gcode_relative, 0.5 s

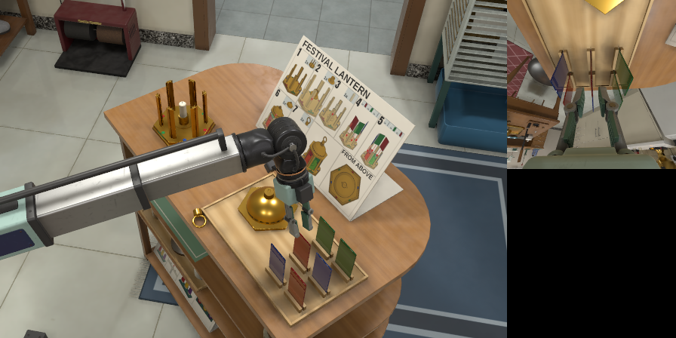R 357 -781 966, -25 -24 -94, 68 -73 0, 24. Camera -423 -776 2028, 66 9 -75, 16 -99 2

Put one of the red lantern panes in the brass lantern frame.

G91 G1 X-8.4 Y-8.1 Z-31.0 A0.2 B-0.2 C0.4 S23.9
